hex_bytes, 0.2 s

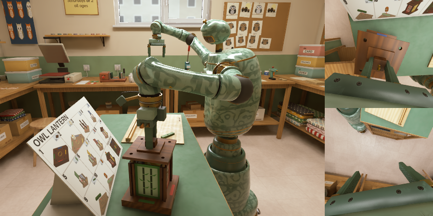R -43 86 1541, -1 100 -1, -88 -2 -48, 110. L -35 287 540, 0 100 0, 23 0 97, 31. Base. Camera 481, 0 31 95, 100 0 0

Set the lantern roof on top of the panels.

8008008008008008000007F77FB855800800800FFF800800800
